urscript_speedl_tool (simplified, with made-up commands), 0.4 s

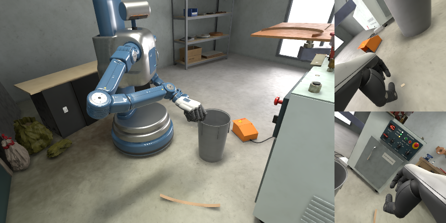R 162 672 984, 29 94 -18, 80 -34 -49, 11, tips 24 44 155, 25 90 156, 9 62 105, -14 57 94, -30 55 84. L 229 1136 1673, 0 100 0, -85 0 52, 11, tips 24 -44 154, 25 -90 156, 9 -62 105, -14 -57 94, -30 -56 85. Camera 1204, -3 51 86, 100 5 0

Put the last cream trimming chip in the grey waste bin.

right: speedl(in_tool([0.000, 0.000, 0.000, 0.00, 0.00, 0.00]), a=5)
right: rq_move(236)
right: set_thumb([0.000, 0.000, 0.000])
right: set_index([0.000, 0.000, 0.000])
right: set_middle([0.000, 0.000, 0.000])
right: set_ring([0.000, 0.000, 0.000])
right: set_little([0.000, 0.000, 0.000])
left: speedl(in_tool([0.013, 0.005, 0.049, 0.00, 0.00, 0.00]), a=5)
left: rq_move(235)
left: set_thumb([0.000, 0.000, 0.000])
left: set_index([0.000, 0.000, 0.000])
left: set_middle([0.000, 0.000, 0.000])
left: set_ring([0.000, 0.000, 0.000])
left: set_little([0.000, 0.000, 0.000])
